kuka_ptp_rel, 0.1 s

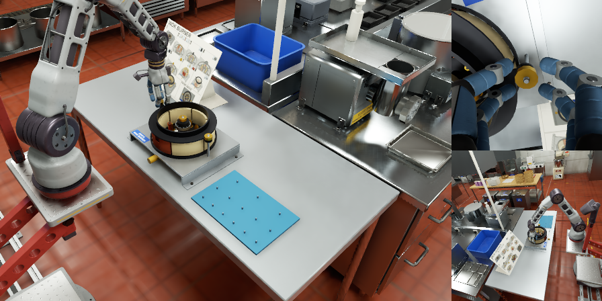R joints -17 27 116 0 38 -60, 738 143 147, 0 0 -100, 22 97 0, 30, tips 18 -23 147, 18 23 147, -18 23 146, -18 -23 146. Torso joints 432. Base. Camera 31 -988 1012, 52 55 -65, 74 -67 3

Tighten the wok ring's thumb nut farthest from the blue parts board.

PTP_REL {A1 1.02, A2 -1.00, A3 0.08, A4 -0.01, A5 0.96, A6 -2.52}
GRIP(30.6)
